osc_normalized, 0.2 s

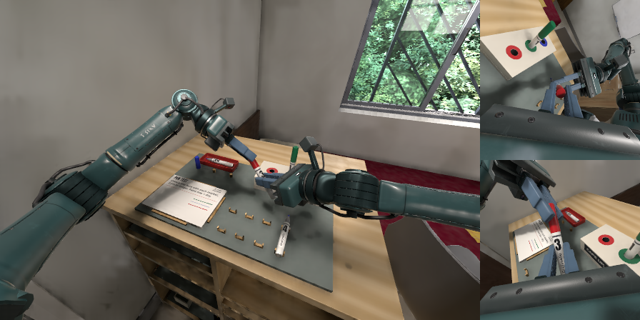R 483 40 125, 50 76 -41, 84 -54 0, 14. L 509 81 173, -13 -83 -54, -75 -28 60, 16. Base. Camera 116 20 425, 81 18 -55, 22 -98 0

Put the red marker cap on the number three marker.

[0.000, 0.000, 0.000, 0.000, 0.000, 0.000, 0.99, -0.007, -0.009, -0.017, -0.006, -0.005, 0.000, 0.99, 0.000, 0.000, 0.000]
